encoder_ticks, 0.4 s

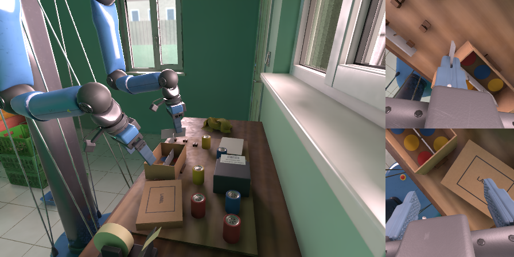R joints 12 -18 120 26 -92 -68, 370 -174 969, 24 40 -88, 86 -51 0, 94. L joints -23 -3 105 -8 -98 54, 413 109 938, 11 10 -99, 55 -84 -2, 2. Torso joints 830. Base. Camera 643 -684 1282, -19 90 -38, 98 20 -1
2179,1844,3410,2347,1002,1276,94,1789,2010,3245,1957,933,2666,2,830,0,0,2048

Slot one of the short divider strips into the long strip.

2179,1844,3410,2347,1002,1276,94,1657,2086,3166,1993,940,2534,0,830,0,0,2048
